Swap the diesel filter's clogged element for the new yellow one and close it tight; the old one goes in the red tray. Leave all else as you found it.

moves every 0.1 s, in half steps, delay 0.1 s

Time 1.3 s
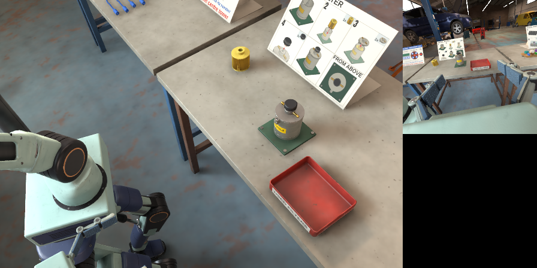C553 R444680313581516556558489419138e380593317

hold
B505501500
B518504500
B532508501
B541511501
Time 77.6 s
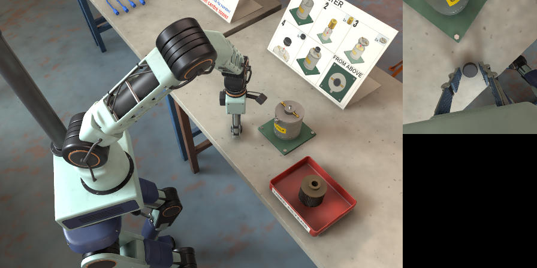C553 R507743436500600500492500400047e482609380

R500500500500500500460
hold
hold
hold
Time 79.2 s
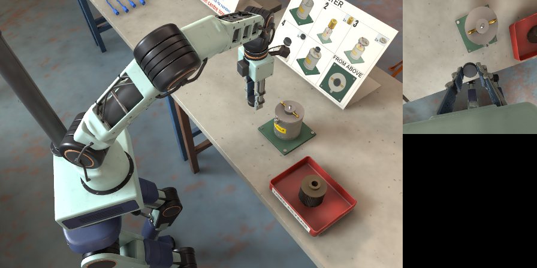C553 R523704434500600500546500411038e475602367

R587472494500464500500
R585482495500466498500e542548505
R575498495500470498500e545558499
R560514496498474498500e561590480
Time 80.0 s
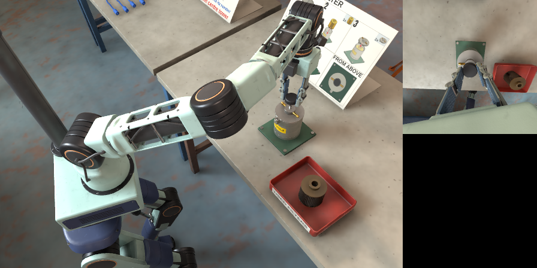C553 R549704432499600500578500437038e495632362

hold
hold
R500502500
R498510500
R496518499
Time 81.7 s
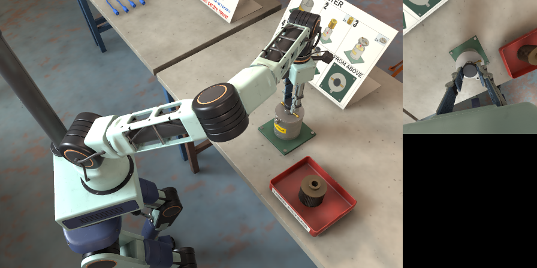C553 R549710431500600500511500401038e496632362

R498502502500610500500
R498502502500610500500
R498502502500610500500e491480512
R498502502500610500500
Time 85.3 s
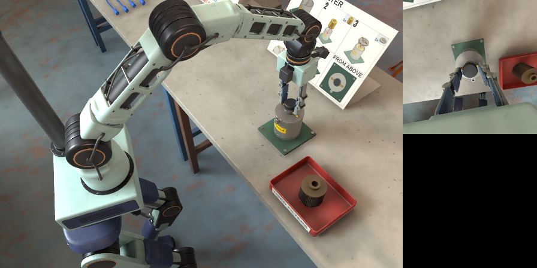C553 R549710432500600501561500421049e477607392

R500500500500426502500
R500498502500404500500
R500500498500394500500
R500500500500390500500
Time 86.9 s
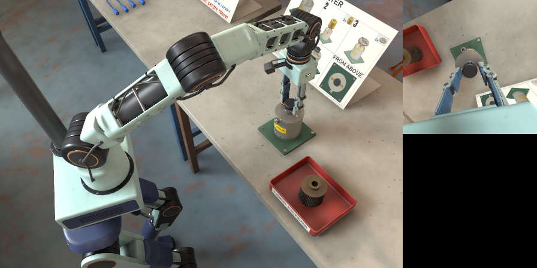C553 R549710432500600500436500577049e487615375

R500500502500390500500
R500500500502390502500
R500500500502390502500
R500500498500390500500e515522479
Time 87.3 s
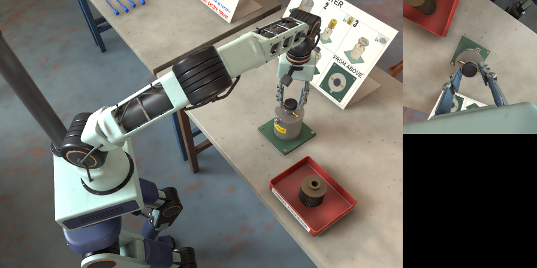C553 R549710432500600500401500514049e489618371

R500500500500390500500
R500500500500390500500
R502500502500388500500e512524482
R500500500500388500500
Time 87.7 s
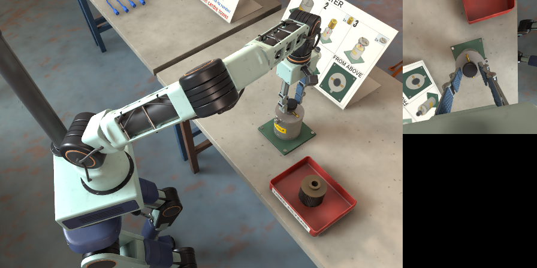C553 R549710432500600500430500428049e492624366

R500500500502390500500
R500500500500390500500e511524486
R500500500500390500500
R500500500500392500500e513528488
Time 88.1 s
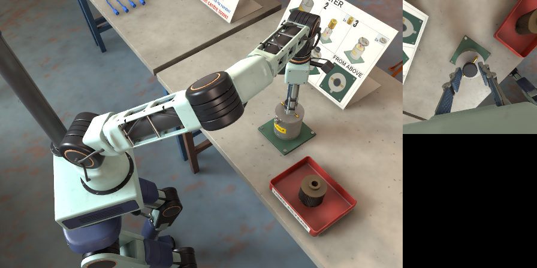C553 R549710432500600500506500400049e494629363

R500498500500392500500e513534486
R500500500500398500500
R500500500500412500500
R500500500500446500500
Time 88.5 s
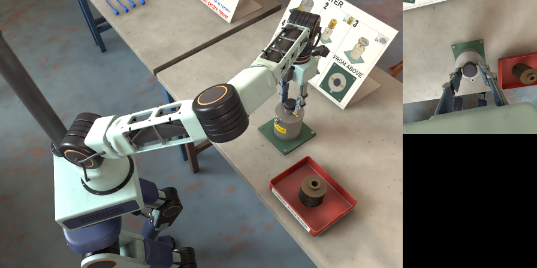C553 R549710431500600500572500431049e496635361

hold
hold
R500500502500500500460
R500500502500500500460
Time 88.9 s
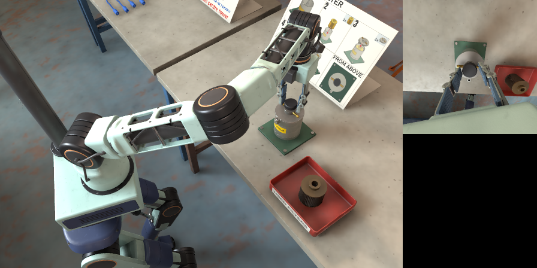C553 R549710431500600500578500437049e496635361

R500500500500500500460
R500500500500500500460
R500500500500500500490
R500500500500502500490
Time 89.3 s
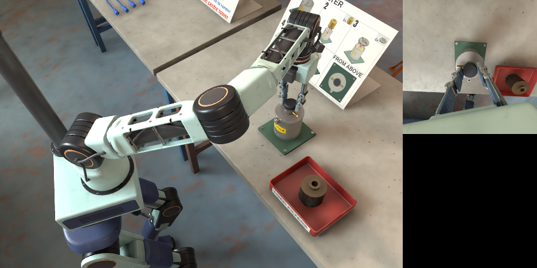C553 R549710432500600500578500438039e496635361

R500500500500508500490
R500500500500538500500e500500500
R500500500500572500500
R500500500500596500500
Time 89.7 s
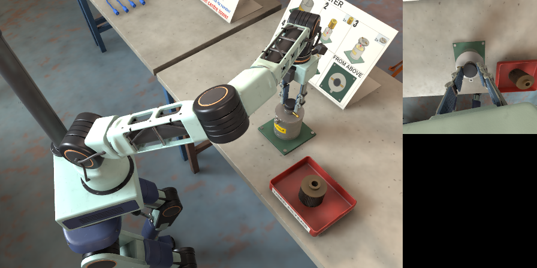C553 R549710432500600500557500418038e496634361

R498500500500606500500e494480509
R498500500500610500500
R498500500500610500500
R498500502500610500500e491480512
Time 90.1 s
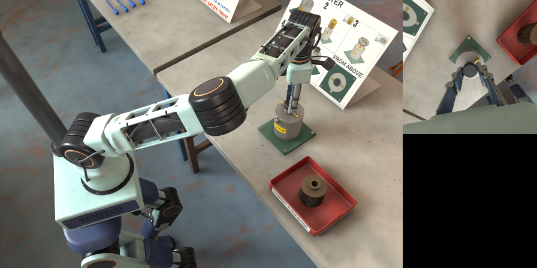C553 R549710431500600500490500400038e495630362

R500502502500610500500
R500502502500610500500
R500502502500612500500e491478514
R500502502500610500500
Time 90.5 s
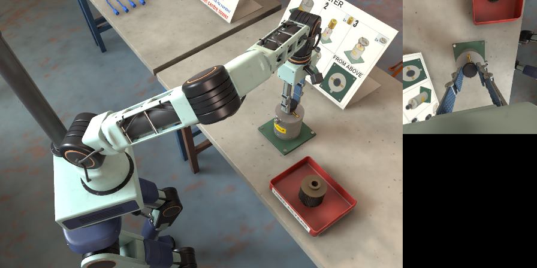C553 R549710431500600500420500440038e493625365

R500502502500610500500
R499502504498612500500e490480520
R499502504498612500500
R502502502500612500500
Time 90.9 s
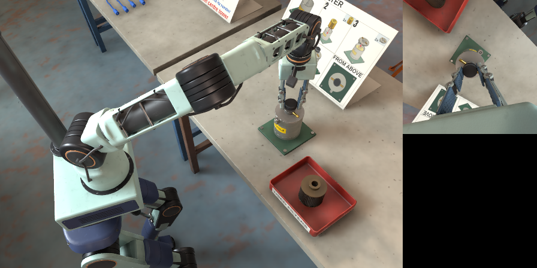C553 R549710431500600500402500519038e490620369

R502502502500610500500
R502502502498610500500e488484520
R502502502498612498500
R502502502498612498500
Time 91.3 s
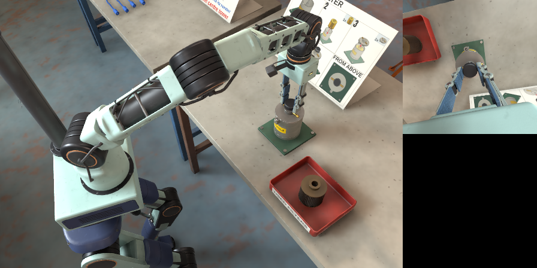C553 R549710432500600500457500591038e487615375

R502502502498610498500e487486522
R502502502498610500500
R502502500498610500500
R502504500498610500500
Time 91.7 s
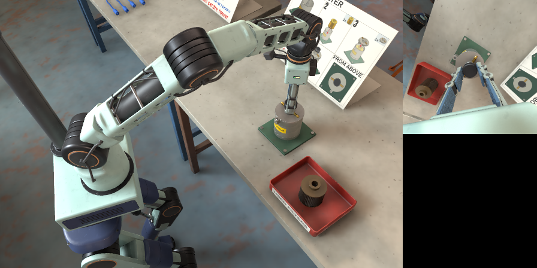C553 R549710432499600501529500596038e485613378

R502504500498610500500
R502504500496610499500e489490524
R502504500496612499500
R502504500498612500500
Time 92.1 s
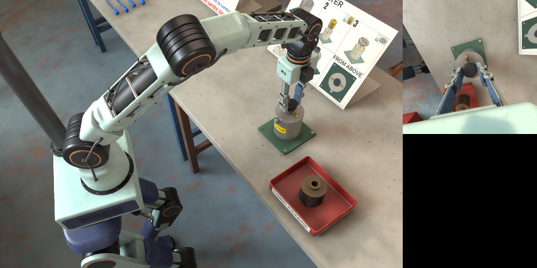C553 R549710432500600501594500533038e481609385

R500504500498610500500
R500504500498610500500e491496525
R500504500498608500500
R500504500498602502500
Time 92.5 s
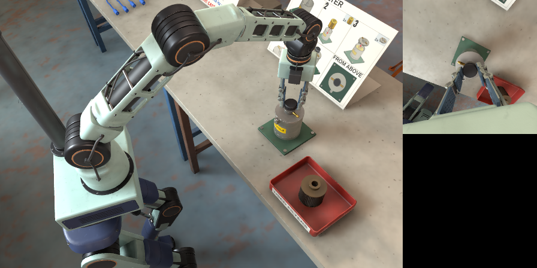C553 R549710432500600501593500462038e479608389

R500504500498590502500e487496534
R500504500498554500500
hold
hold
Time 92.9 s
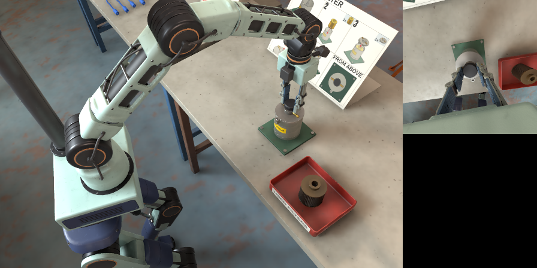C553 R549710432500600501561500421038e477607394

hold
R500504500500500500510
hold
hold
hold
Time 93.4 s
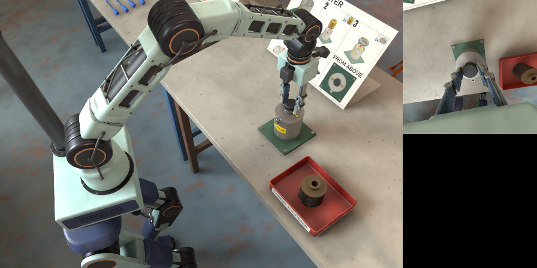C553 R549710432500600501561501420047e477607394

R498500500498478500500
R498500500500442500500
R500500498500414502500
R500500498500398502500
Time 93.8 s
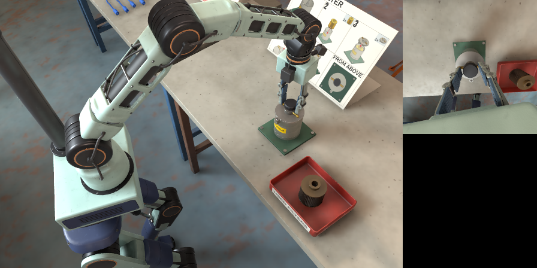C553 R549710432500600500576500434049e477607393

R500500500502392500500
R500498500502390500500
R500498500500388500500
R500500500500390500500e514510472
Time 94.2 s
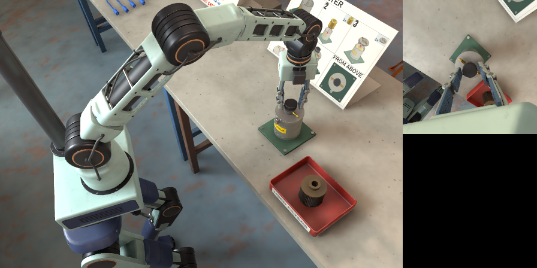C553 R549710432500600500600500508048e479608389

R500500500502390500500
R500500498502390502500
R500500500500390502500
R500500502500388500500e515514475
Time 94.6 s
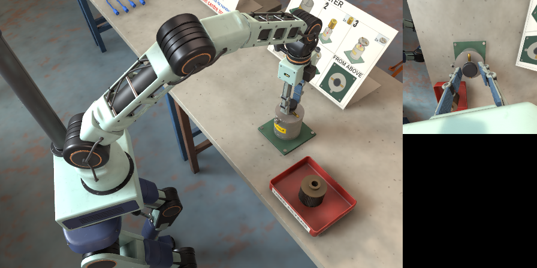C553 R549710432500600500562500579048e482610383

R500500500502388500500
R500502498502390500500
R500500500500390500500
R500500502500390500500e515518477
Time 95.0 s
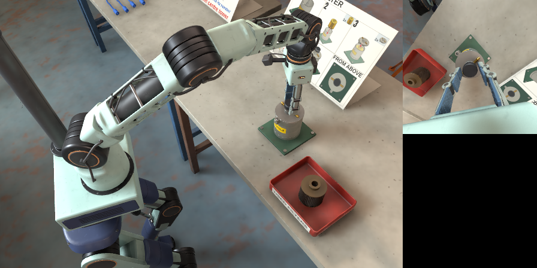C553 R549710432500600500482500598048e485613378

R500500500500392502500
R500500498500392502500
R500500502500390500500
R500500500500388500500e515522477
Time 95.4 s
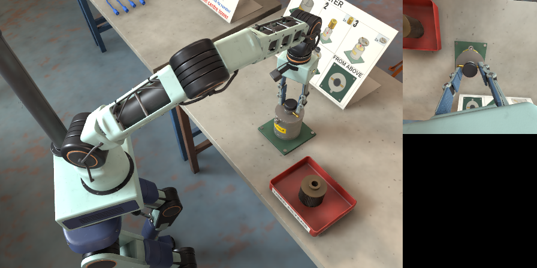C553 R549710432500600500410500544048e488617372

R500500500502390500500
R500500500502390502500
R500500500500388500500
R500502500500390500500e512524482
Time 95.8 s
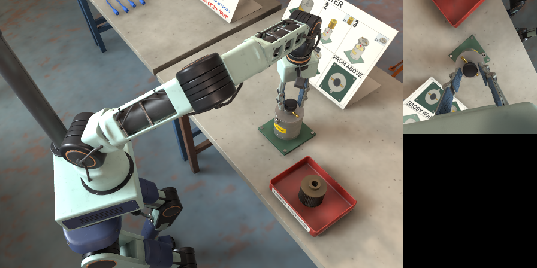C553 R549710432500600500404500473048e490621369

R500500500500390500500
R500500500500390500500
R500500502500390500500e511526484
R500500500500390500500
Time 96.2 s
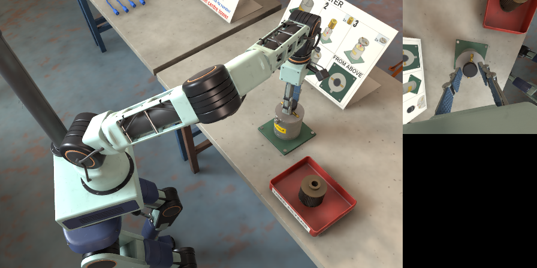C553 R549710432500600500465500406048e493627364

R500500498500390500500
R498500500500390500500
R500500502500394502500e510526490
R500500500500402502500
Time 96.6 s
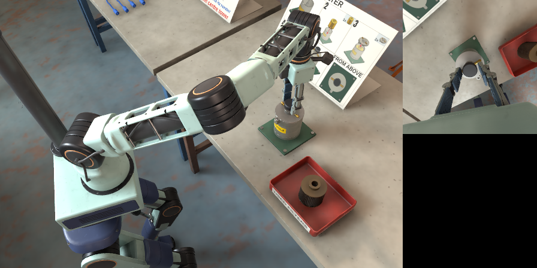C553 R549710432501600500536500407048e495630362

R502502500500428500500e508524489
R500500500500468500500
hold
hold
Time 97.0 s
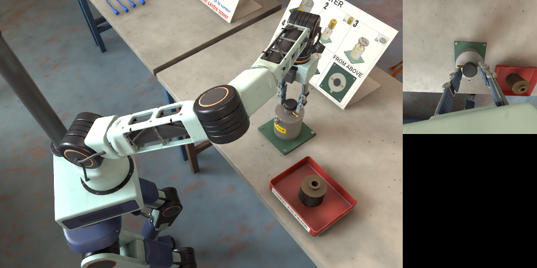C553 R549710431500600500578500437049e497635361

R500500500500500500460
R500500500500500500460
R500500500500500500460
R500500500500500500490
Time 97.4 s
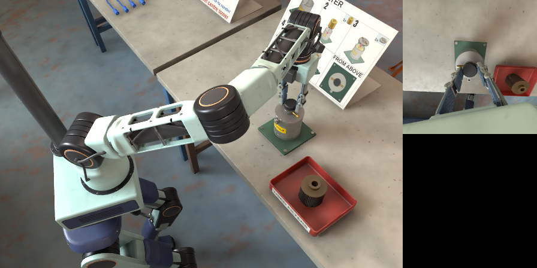C553 R549710432500600500578500437038e497635361

R500500500500500500490
R500500500500500500490
R500500500500520500500
R500500500500558500500
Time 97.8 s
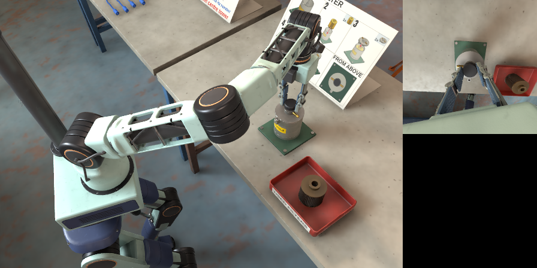C553 R549710432500600500578500437038e497635361

R500500500500588500500e493486503
R500502500500602500500
R500502500500608500500
R500502500500610498500e492478509
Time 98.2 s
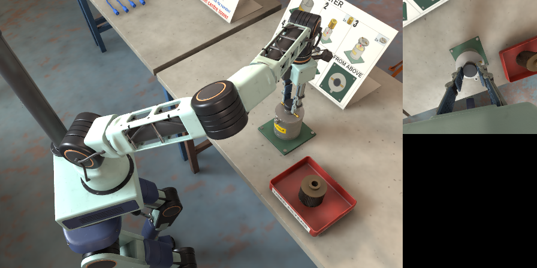C553 R549710431500600500522500402038e495630363

R500502502498612498500
R500502502500610500500
R500502502500612500500e489478512
R500502502498610500500
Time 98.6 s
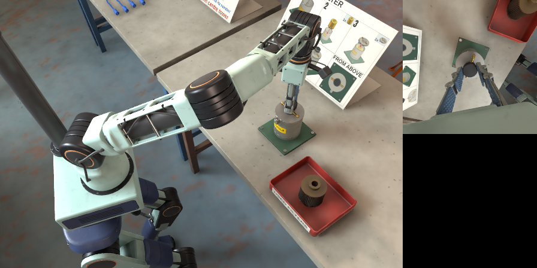C553 R549710431500600500442500418038e493625365

R500502502498612500500
R500502502498610500500e490482516
R500502502500610500500
R500502502500610500500
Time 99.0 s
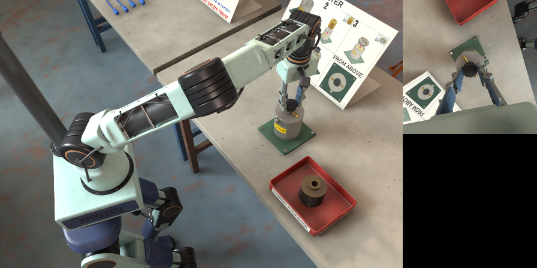C553 R549710431500600500402500478038e491622368

R500502502498612500500
R500502502498612500500e490484520
R500502502498610500500
R500504502498610500500
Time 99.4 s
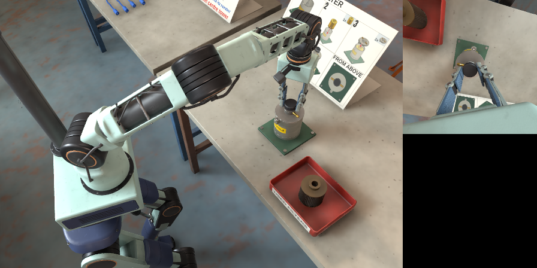C553 R549710432500600500425500566038e488617373

R500504502498610500500
R500504502498610500500e489486524
R500504502498610500500
R500504502498610500500
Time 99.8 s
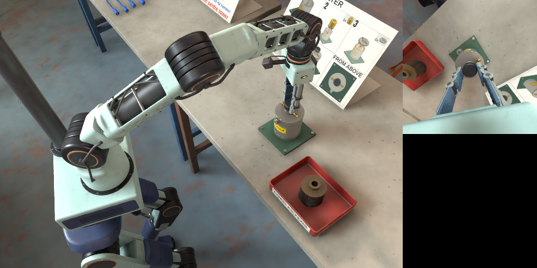C553 R549710432500600501498499600038e485613378

R500504502498610500500
R500504502498610502500e490492527
R500504502498610502500
R500504502498610502500
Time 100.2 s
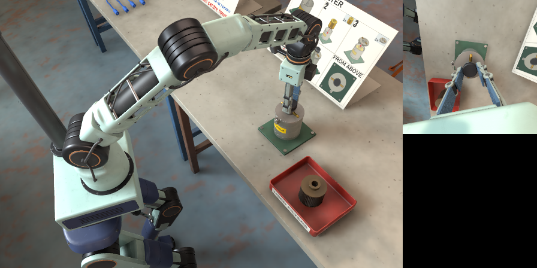C553 R549710432500600501565499576038e482610382

R500504502498610502500e492496527
R500504502498610502500
R500504502498610502500
R500504502498612502500
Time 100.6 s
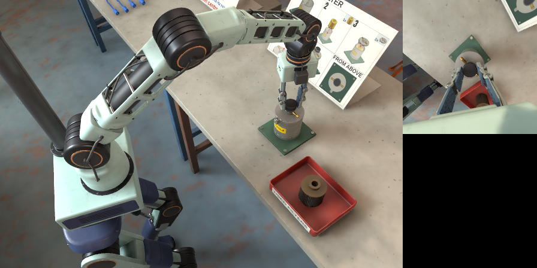C553 R549710432501600501600499503038e479608387

R500504502498606502500e495500523
R500504500500596502500
R500504500500570500500e490498531
R500504502500534500500
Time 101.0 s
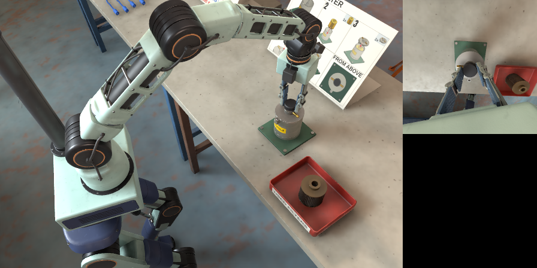C553 R549710432500600500572500431038e477607393

hold
hold
R500504502500498500511
hold
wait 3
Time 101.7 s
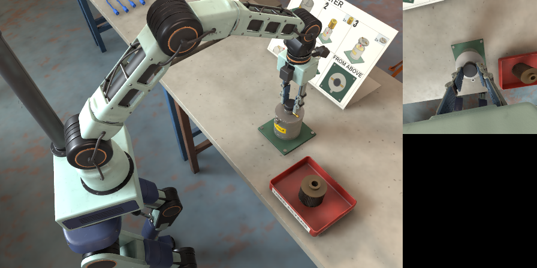C553 R549710432500600500561500420038e476607396

hold
hold
R500500498
R500500498500494500500
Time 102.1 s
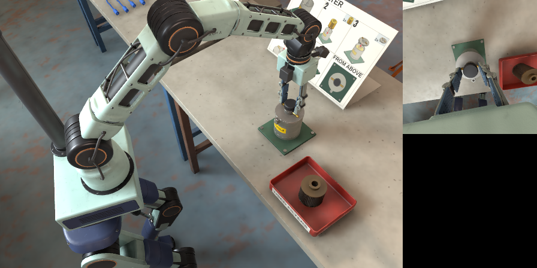C553 R549710432500600500561500421049e476607396

R500500498500462502500
R500500500500426502500
R500500500500404500500
R498500500502394500500
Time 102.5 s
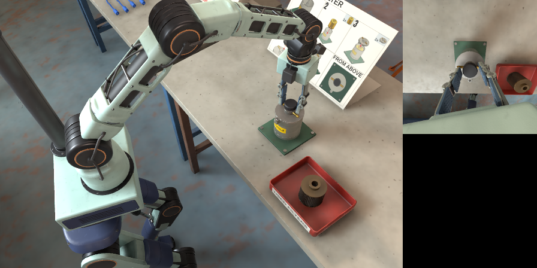C553 R549710432500600500581500441049e477607394

R500500500502392500500
R500502500500390500500e516508471
R500500500500388500500
R500498498502390502500
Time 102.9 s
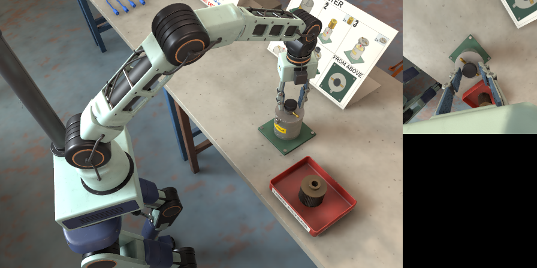C553 R549710432500600500598500518049e479608389

R500500500502390502500
R500502500500390500500
R500500500500390500500e514512472
R500498500502390500500
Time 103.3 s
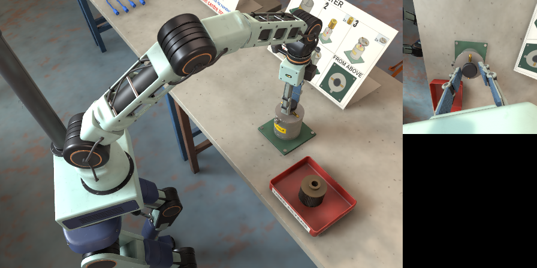C553 R549710432500600500552500585049e482610384

R502500498502390502500
R500500500500390502500
R500500502500390500500
R500500502502390500500e514518474
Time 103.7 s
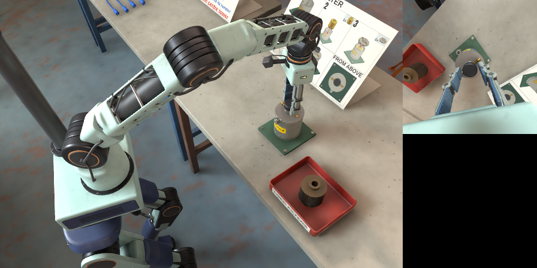C553 R549710432500600500462500593049e486614377

R498500500500390500500
R500502498500390500500
R500500500500390500500e515520477
R500500500500390502500
